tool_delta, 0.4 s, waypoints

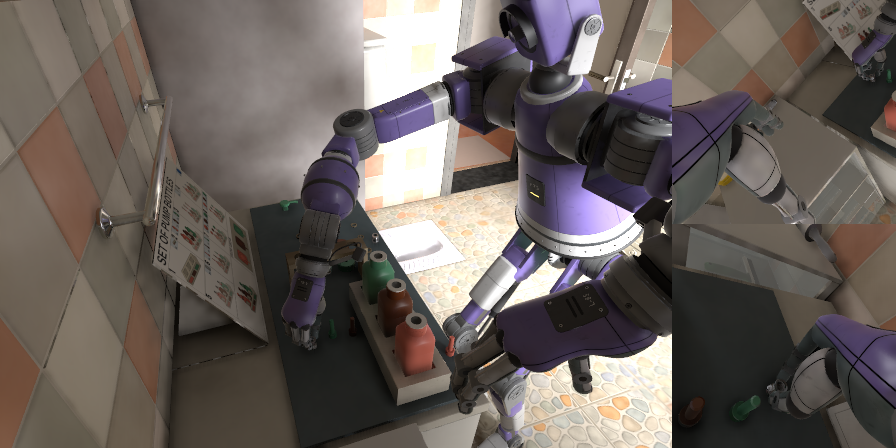R -82 644 524, 0 100 1, -40 0 -91, 4, tips 15 32 124, 16 59 125, 6 44 71, -10 40 63. L 169 373 242, 0 100 0, 100 0 -7, 96, tips 15 12 123, 21 -106 124, 4 -106 125, -13 -107 122. Base. Camera 1497, -3 57 82, 100 5 0

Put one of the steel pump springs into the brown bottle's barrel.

R510494448501500506496t501510497i501491497m500500496r500500496 B500500500
